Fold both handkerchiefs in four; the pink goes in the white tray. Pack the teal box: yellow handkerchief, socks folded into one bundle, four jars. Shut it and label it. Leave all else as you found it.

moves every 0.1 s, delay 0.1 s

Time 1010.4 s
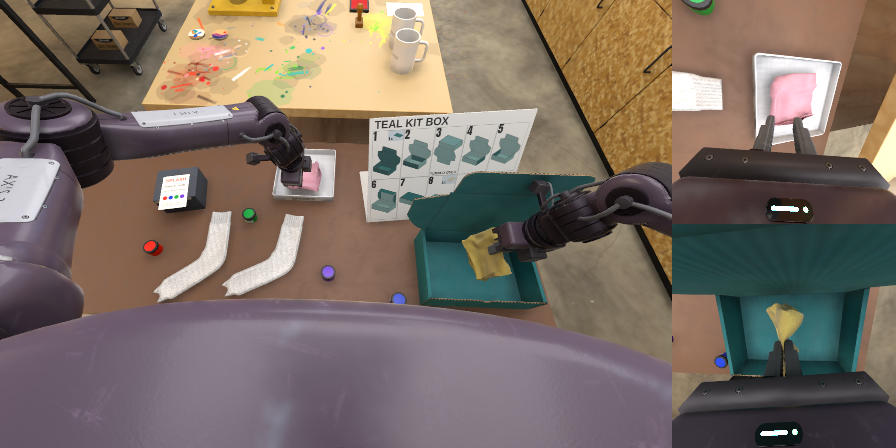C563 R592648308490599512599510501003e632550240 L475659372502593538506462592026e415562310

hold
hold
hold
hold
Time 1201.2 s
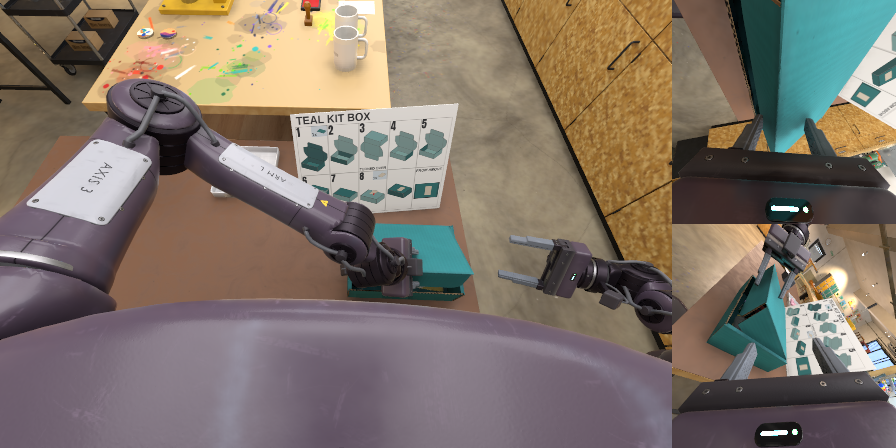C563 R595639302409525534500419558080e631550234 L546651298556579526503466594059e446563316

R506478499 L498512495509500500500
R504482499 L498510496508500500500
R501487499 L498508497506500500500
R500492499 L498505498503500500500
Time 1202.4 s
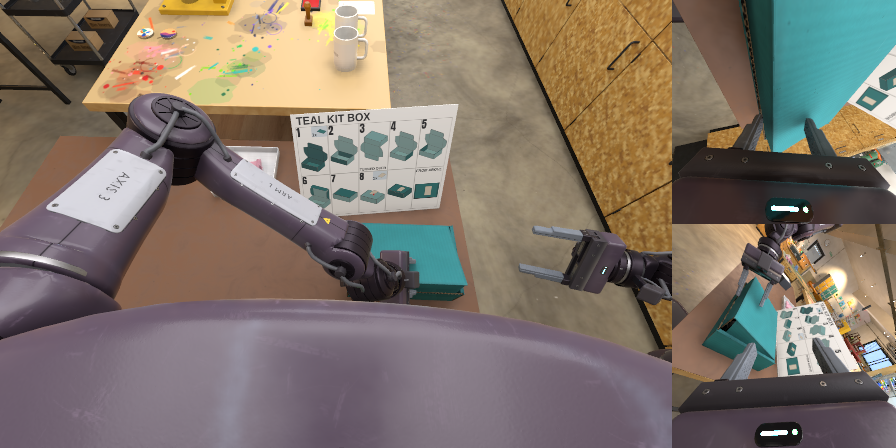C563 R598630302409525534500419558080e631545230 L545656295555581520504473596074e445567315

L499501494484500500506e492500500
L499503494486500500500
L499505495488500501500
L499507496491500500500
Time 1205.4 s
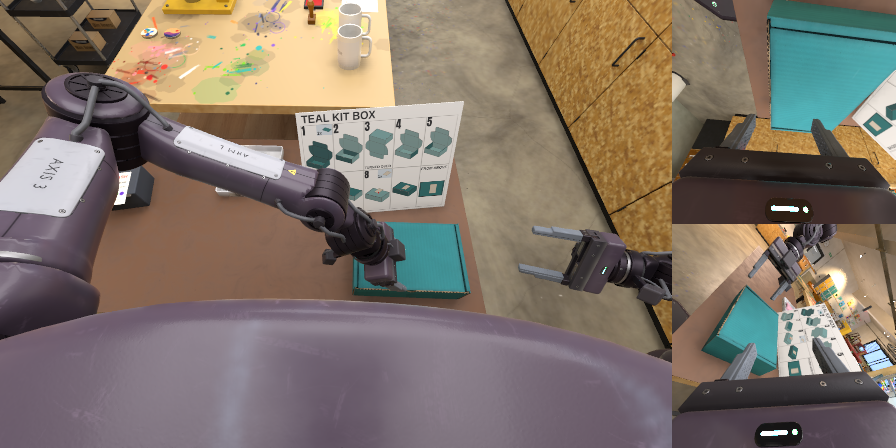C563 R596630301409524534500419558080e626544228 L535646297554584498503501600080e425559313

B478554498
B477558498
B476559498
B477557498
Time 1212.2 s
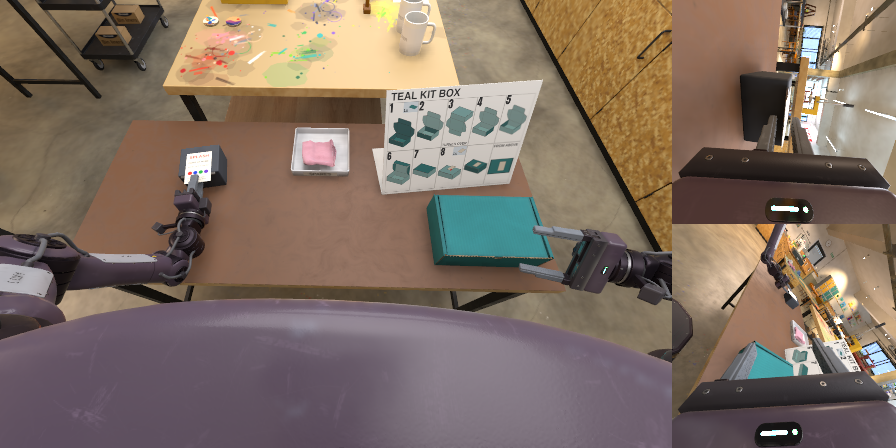C563 R598629302409525534500419558080e632545230 L398666374485511598498401510021e395590278

L499499501500500500497
L499499499
hold
hold
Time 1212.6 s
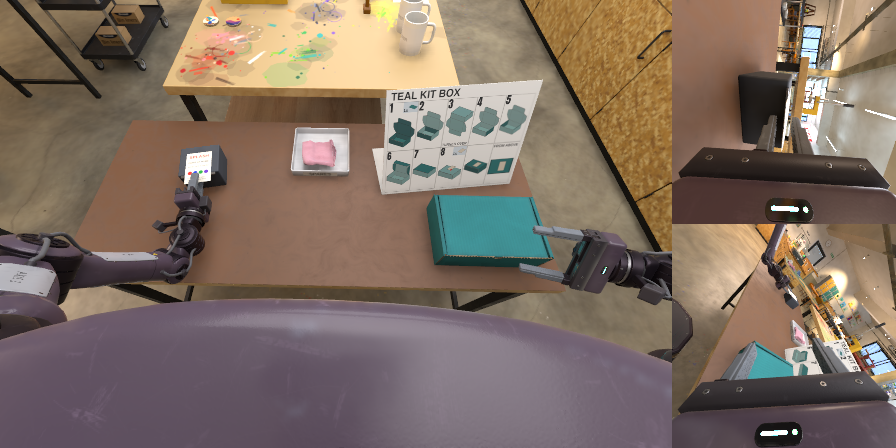C563 R598629302409525534500419558080e632545230 L398666375485511598498401510018e395590278

hold
hold
L500499499500500500483
hold
hold
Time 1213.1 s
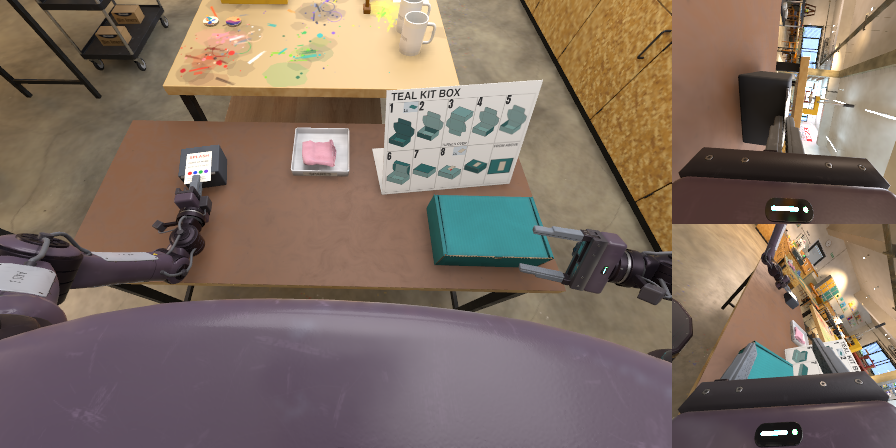C563 R598629302409525534500419558080e632545230 L398665375484510598498400510000e395590279

L499503499
hold
hold
L500502498
L500501496e499497503
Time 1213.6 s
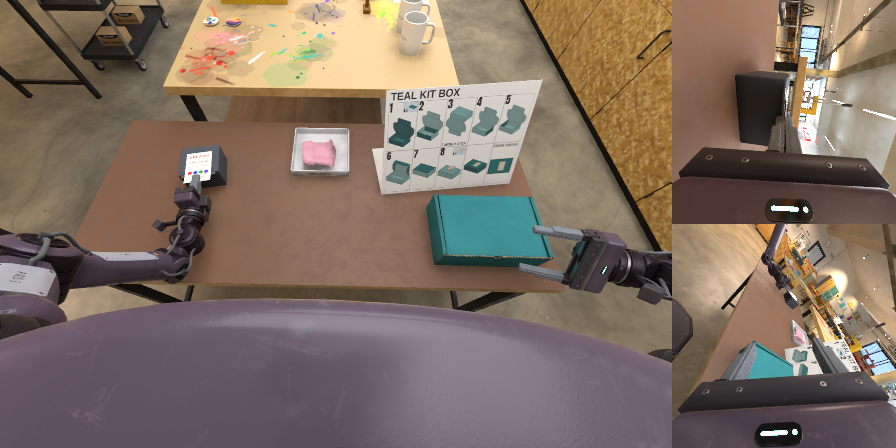C563 R598629302409525534500419558080e632545231 L398665375484510598499400509000e395590279

L500500494
L501499491
L501497488
L501495486
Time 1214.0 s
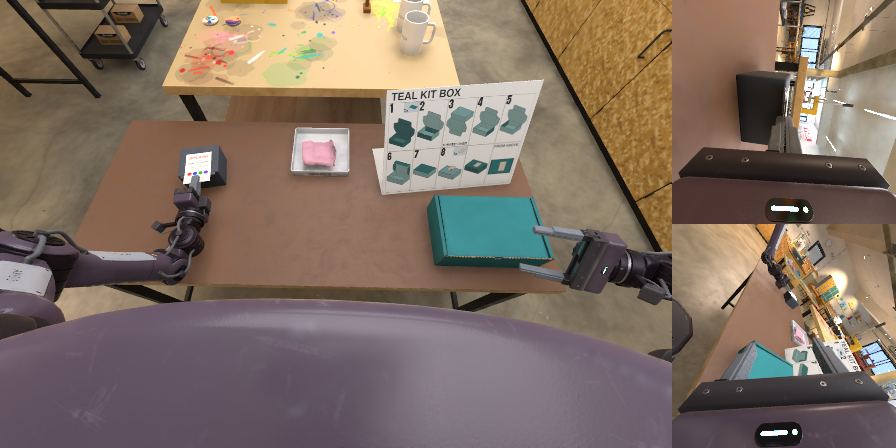C563 R598629302409525534500419558080e632545230 L398664372485511598498401510000e393588278

L500496493
hold
hold
hold
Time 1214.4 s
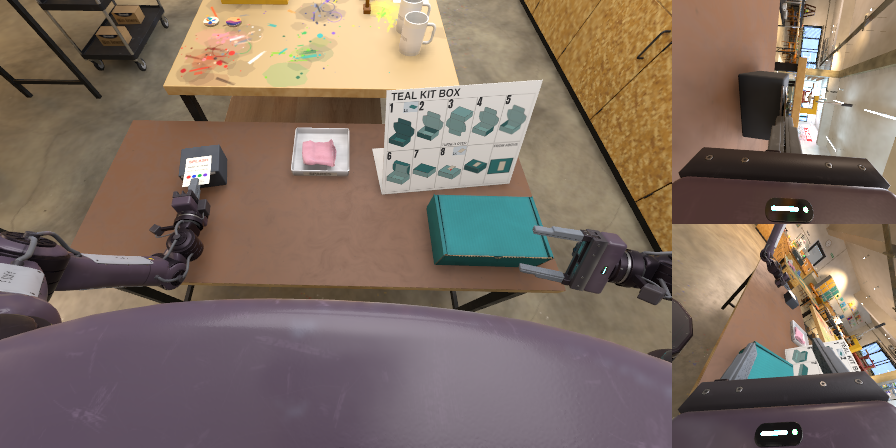C563 R598629302409525534500419558080e632545230 L398663371484511598499401511000e392588278

hold
hold
L501494491
L502489484
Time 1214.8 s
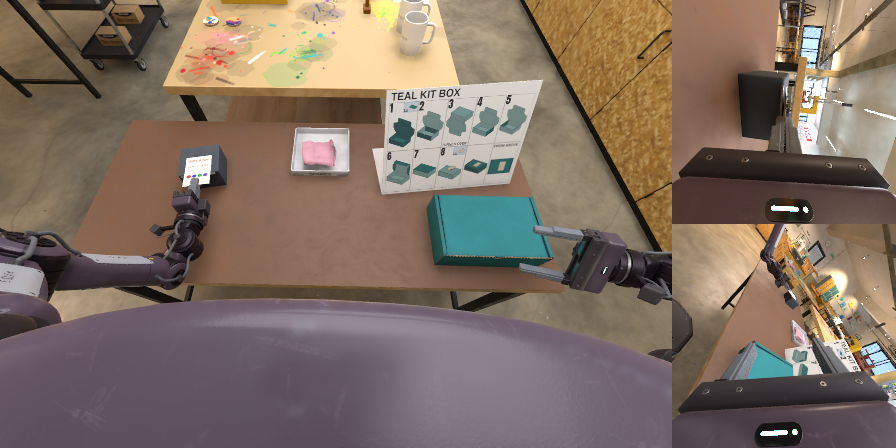C563 R598629302409525534500419558080e632545230 L399662370485510598498401510000e392587277

L502488479
L502486480
L502484482e488491489
L502483483e488490488
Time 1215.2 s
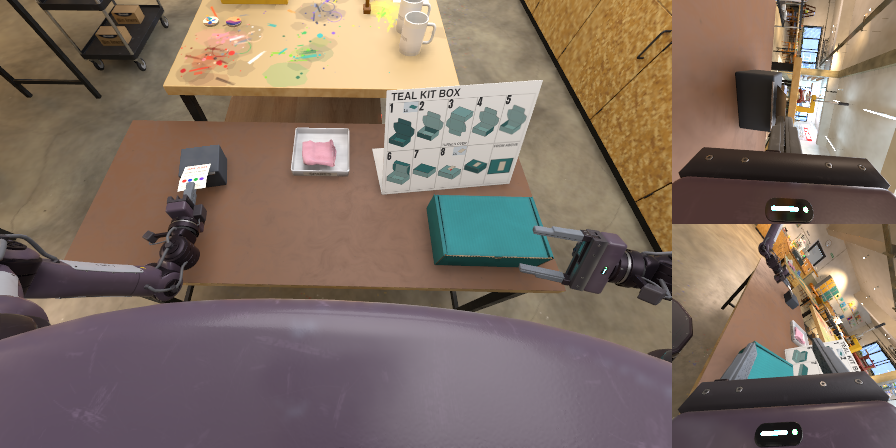C563 R598629302409525534500419558080e632545230 L400656362484511598498401511000e386582273

L502482483e488490487
L502482484e489492486
L502481484e489491485
L505482484e490492485
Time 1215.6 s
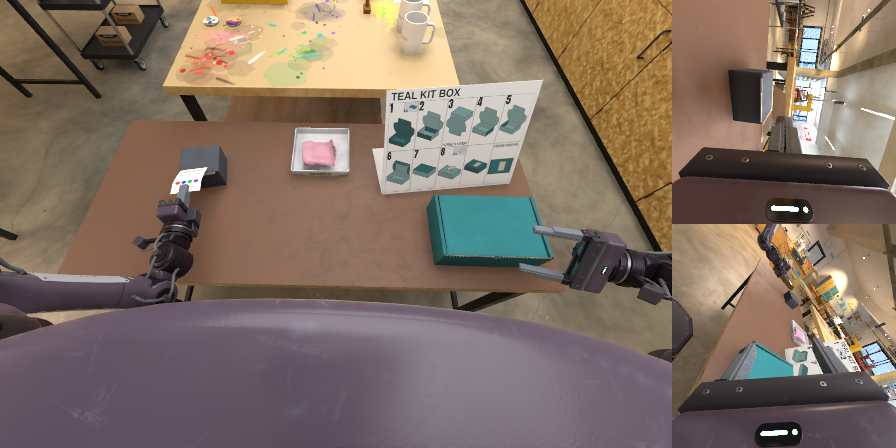C563 R598629302409525534500419558080e632545230 L401649355484511598498401511000e380577267

L520486487501501500500e496501487
L536490490501502500500e502511490
L543492491500503500500e505516491
L544493492500503500500e507518490
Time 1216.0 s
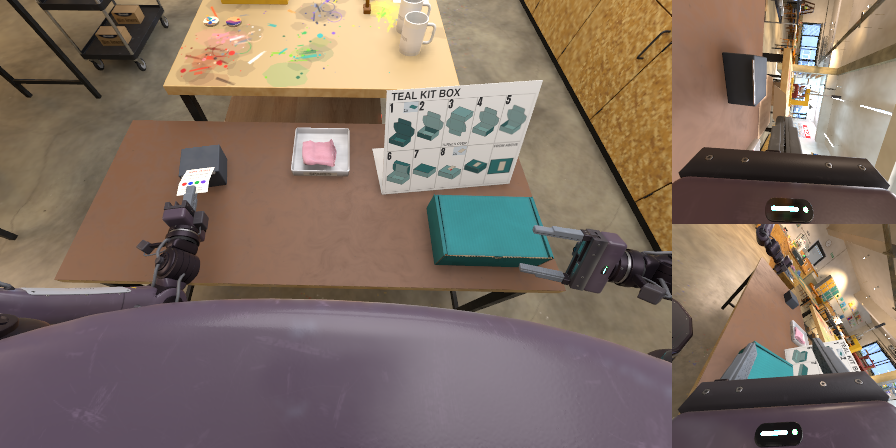C563 R598629302409525534500419558080e632545230 L414644350487511599499401511000e380580262

L543492492501503500500e509521488
L543492491501503500500e511523487
L543492491500503500500e513524486
L543492491e515525485
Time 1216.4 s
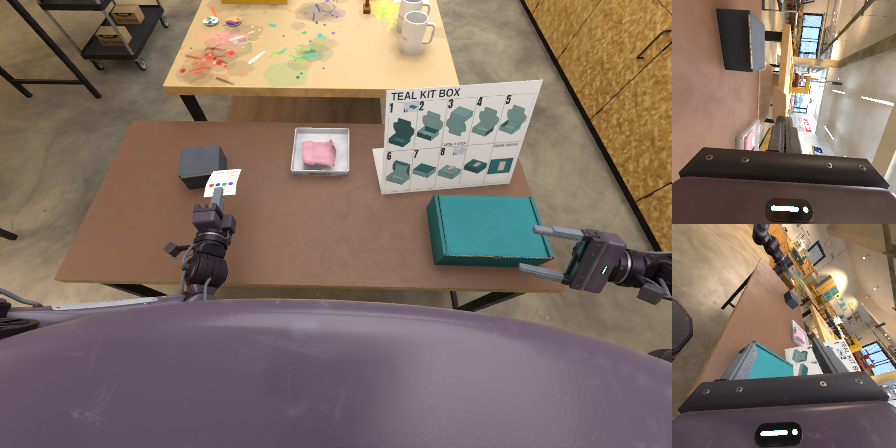C563 R598629302409525534500419558080e632545231 L433640347491511599500401511000e385590256

L543492491500503499500e518527483
L543492491501503499500e521527480
L543492491501503500500e525528478
L542492491500503500500e528527479
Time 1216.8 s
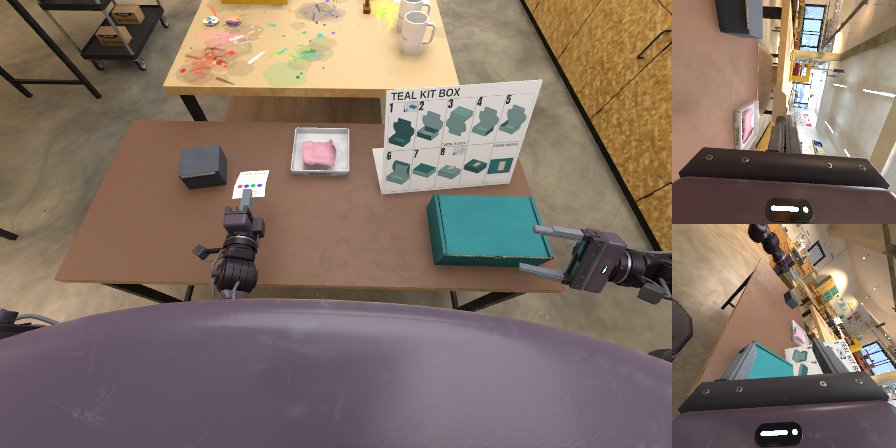C563 R598629302409525534500419558080e632545231 L453637343495510599500401510000e394602247

L542492491500503500500e528523487
L543492491501503500500e530521490
L543492492500503500500e532520489
L539493492500502500500
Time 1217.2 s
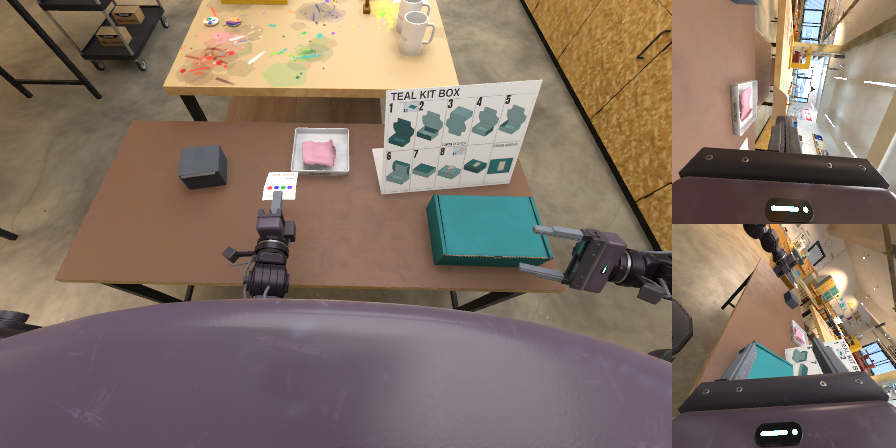C563 R598629302409525534500419558080e631545231 L472634340499511599500401511000e407612241

L524495494
hold
hold
L498500499500501499500
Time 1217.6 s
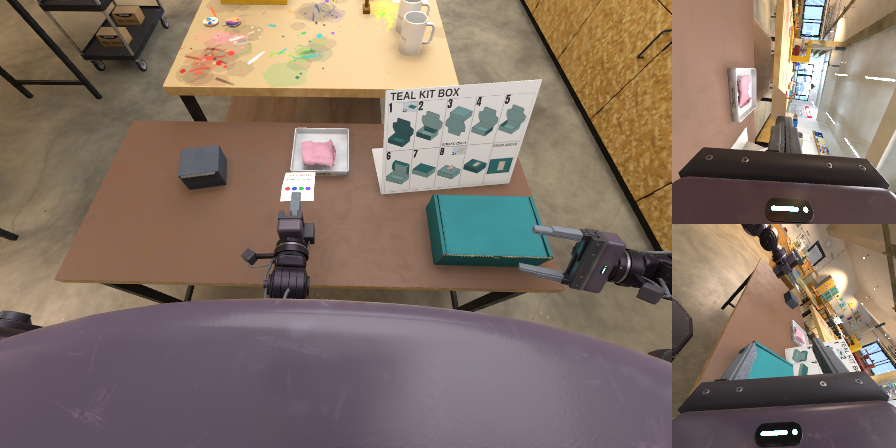C563 R598629302409525534500419558080e631545231 L478633338500510599500401510000e411614241

hold
hold
hold
B500497500
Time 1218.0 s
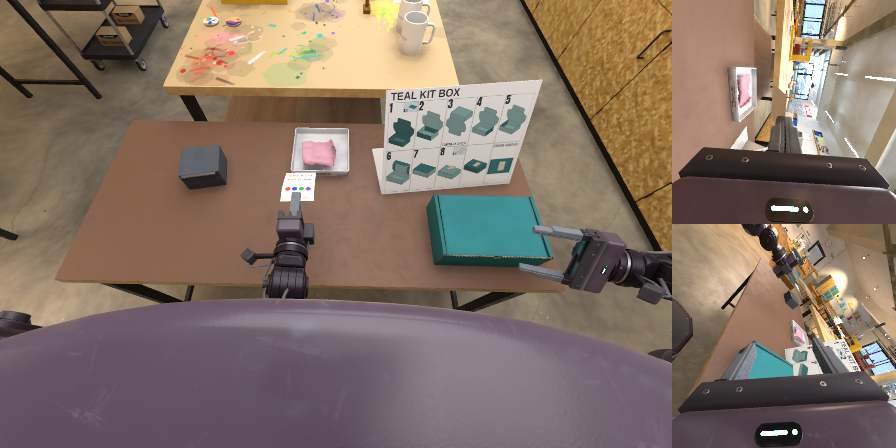C563 R598629302409525534500419558080e631545231 L478633338500510599500401510000e411614241

B499491500
B499484500
B499478500
L502499499 B498472500
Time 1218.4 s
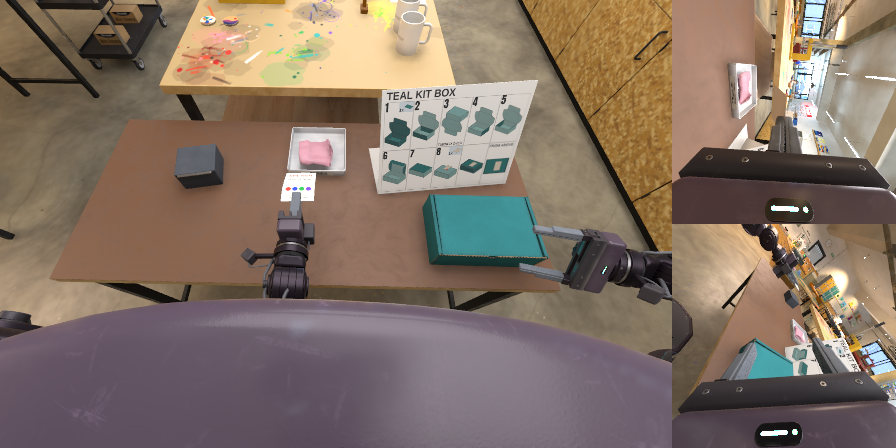C563 R598629302409525534500419558080e632545231 L479633338500510599500401510000e412614241

B497466500
B497461500
B497457500
B497453500
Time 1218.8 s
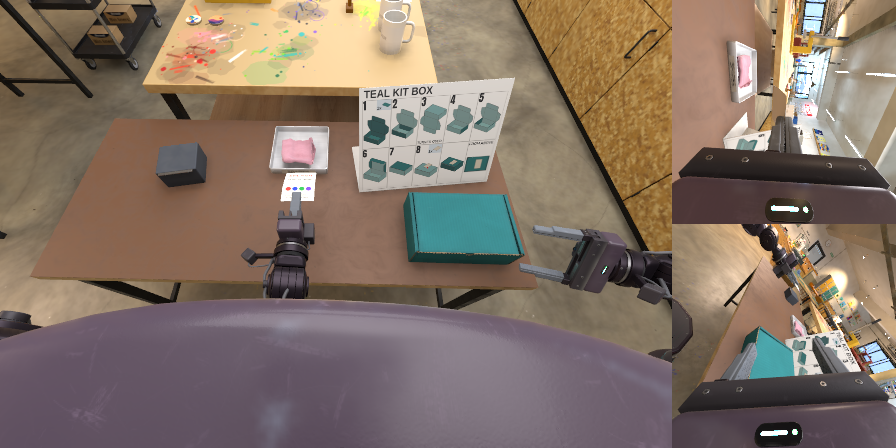C563 R598629302409525534500419558080e632545231 L479633338500510599500401510000e411614241

B497449500
B496446500
B496444500
B496442500
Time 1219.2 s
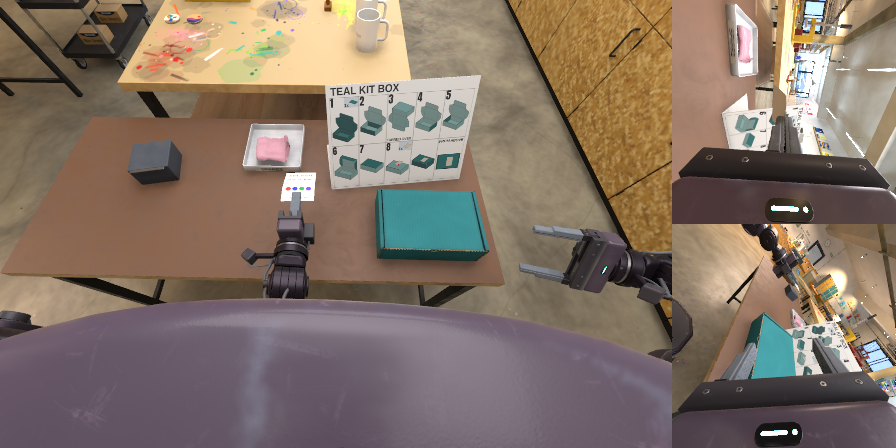C563 R598629302409525534500419558080e631545231 L478633338500510599500401510000e411614241

B496440500
B496440500
B496440500
B496442500
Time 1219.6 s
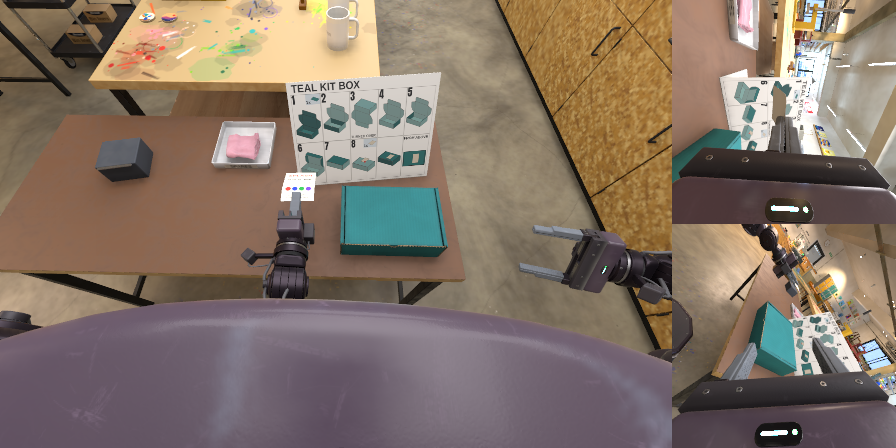C563 R598629302409525534500419558080e631545231 L478633338500510599500401510000e411614241

B496444500
B496446500
B496449500
B497453500
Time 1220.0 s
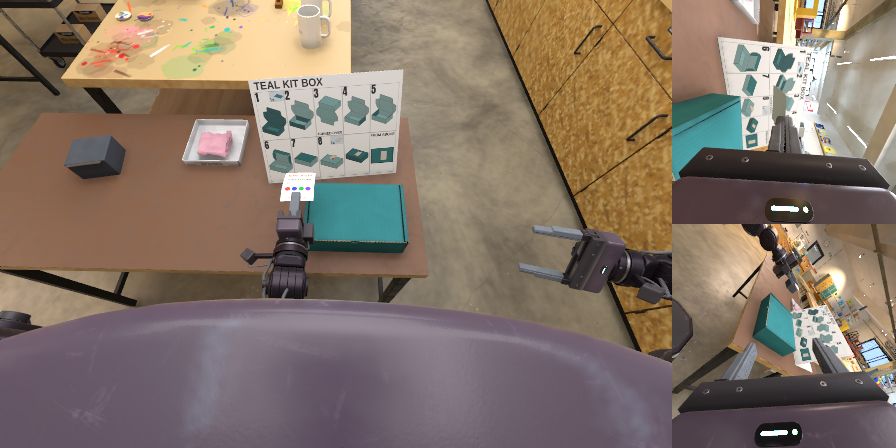C563 R597629302409525534500419558080e631545231 L478633338500510599500401510000e410614241

B497457500
B497462500
B498466500
B499472500
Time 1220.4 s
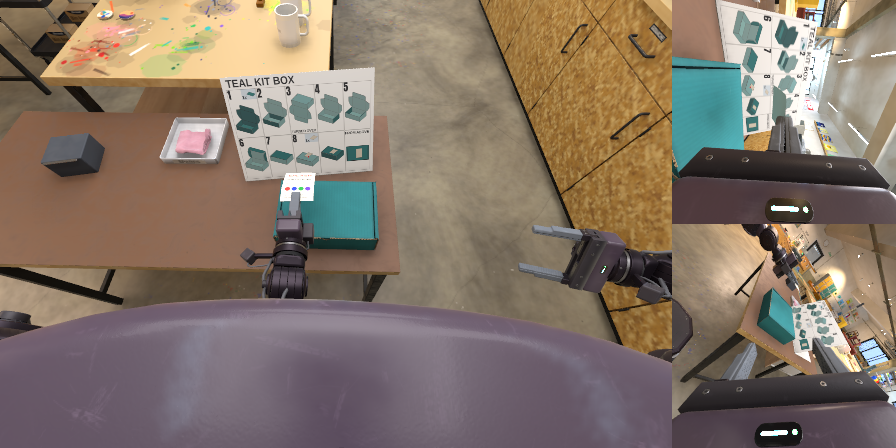C563 R597629302409524534500419558080e631545231 L478633338500510599500401510000e410614241

B499479500
B499485500
B499491500
hold
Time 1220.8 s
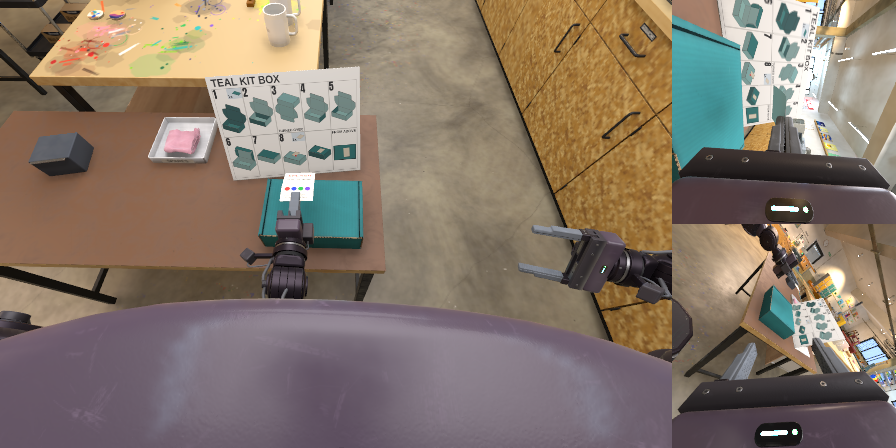C563 R597630302409525534500419558080e630545230 L477633338500510599500401510000e410614241

hold
hold
hold
hold
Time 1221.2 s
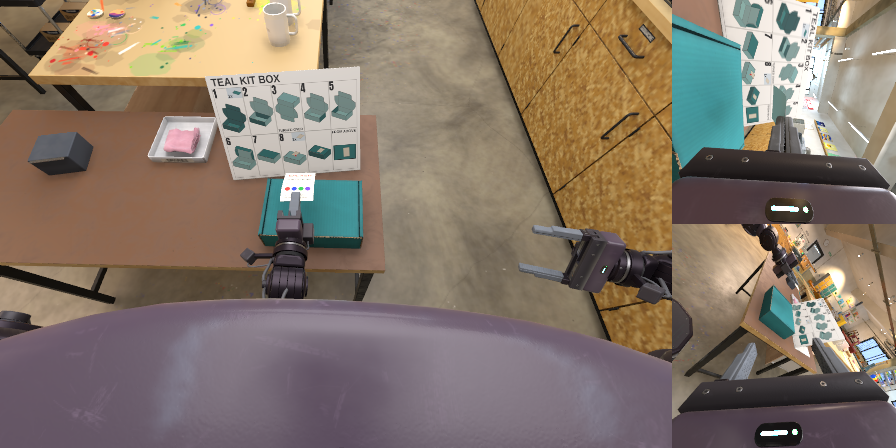C563 R598629302409525534500419558080e632545231 L478633338500511599500401511000e411614241

hold
hold
hold
R484499508501498495496 L500503500
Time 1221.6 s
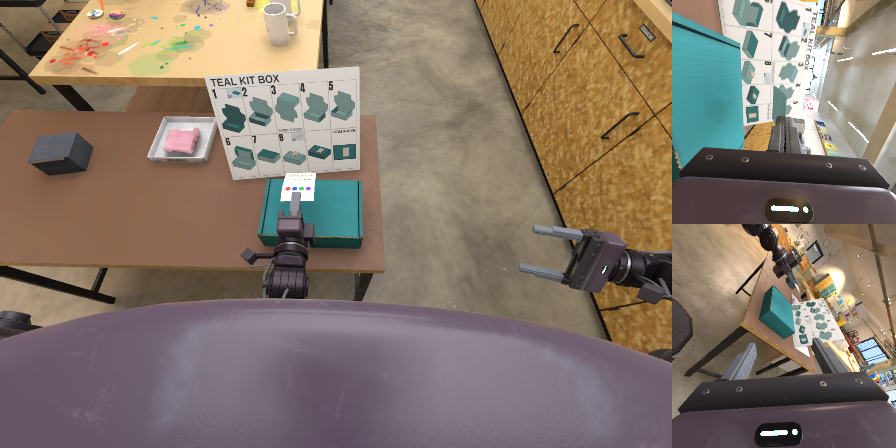C563 R598629302409525534500419558080e631545231 L478633338500510599500401510000e411614241

R471500515503496489492 L503506500
R464501518503494486500 L504507500
R462501519503494485489 L504507500
R461500519503494485500 L504508500500501500500
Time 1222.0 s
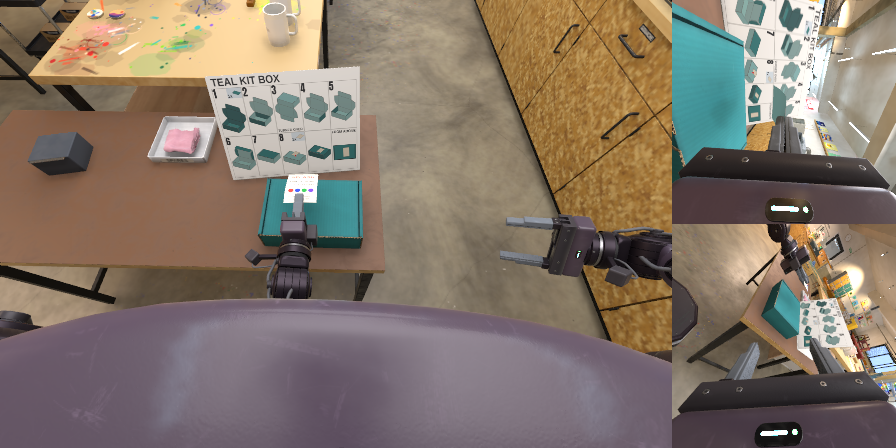C563 R584630310413540529480418554069e631543232 L480636339500511599500401511000e413615241

R462500519504494485497 L504508500
R462500519504494484500 L504508500
R461500520503494484496 L504507500
R461500520503494485500 L504507500
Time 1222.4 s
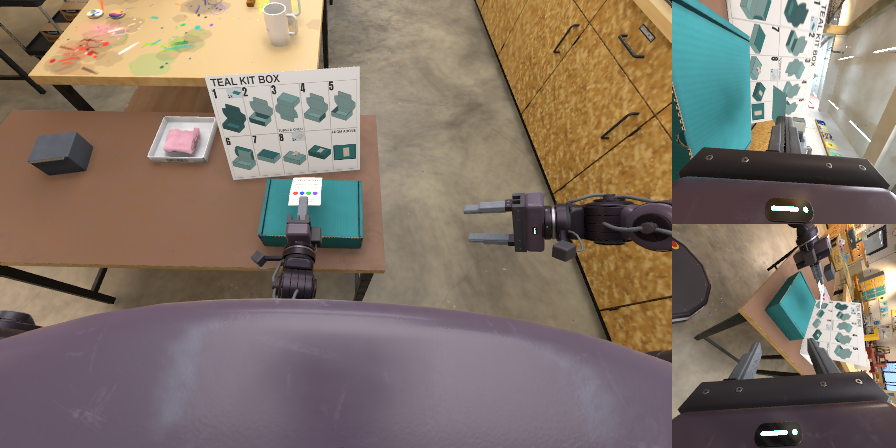C563 R567631320422558523457423547062e632549237 L482639339501510599500401510000e416616241

R461501520503494485497 L504508500
R461501520504494485500 L504508500500501500500
R462500520504494485496 L504507500
R461500520504495485500e487522543 L503508500
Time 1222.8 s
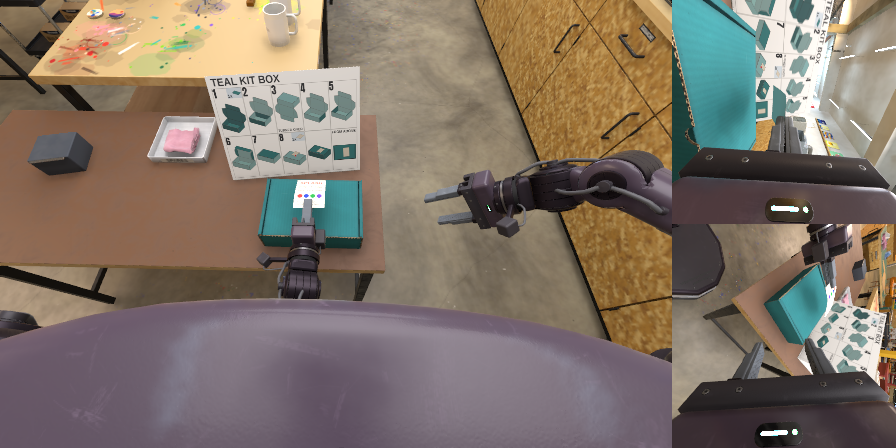C563 R551631329434573520437433538055e629560250 L484643339502510599500401510000e418617241

R461500520504495485497e482520548 L504508500
R461500520503494485500 L504508500
R461501520503494485496 L504508500
R462505520504495485500 L503506500500501500500
